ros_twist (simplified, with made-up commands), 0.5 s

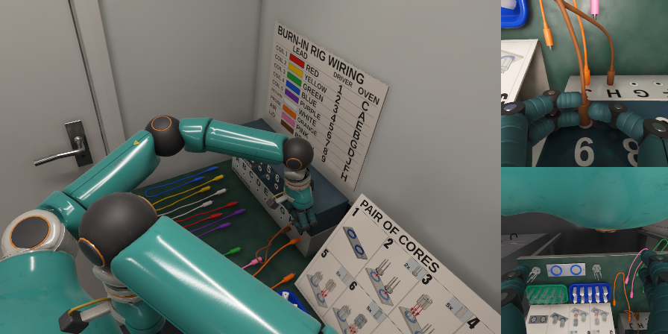R 197 -63 326, 1 0 -100, 0 100 0, 126, tips 0 -75 146, 12 74 147, -12 74 147. L 644 140 124, 16 -4 -99, 9 100 -3, 5, tips 0 12 129, 12 -10 130, -12 -10 130. Base. Camera 168 -316 840, 43 63 -64, 85 -52 6

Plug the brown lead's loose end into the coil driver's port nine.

right_twist: {linear: {x: 0.000, y: 0.000, z: 0.000}, angular: {x: 0.00, y: 0.00, z: 0.00}}
right_gripper: {position: 0.126}
right_thumb: {thumb_x: 0.000, thumb_y: 0.000, thumb_z: 0.000}
right_index: {index_x: 0.000, index_y: 0.000, index_z: 0.000}
right_middle: {middle_x: 0.000, middle_y: 0.000, middle_z: 0.000}
left_twist: {linear: {x: -0.003, y: 0.000, z: 0.002}, angular: {x: 0.00, y: 0.00, z: 0.00}}
left_gripper: {position: 0.019}
left_thumb: {thumb_x: 0.000, thumb_y: 0.044, thumb_z: 0.020}
left_index: {index_x: 0.000, index_y: -0.039, index_z: 0.016}
left_middle: {middle_x: 0.000, middle_y: -0.040, middle_z: 0.015}
cmd_vel: {linear: {x: 0.000, y: 0.000}, angular: {z: 0.000}}
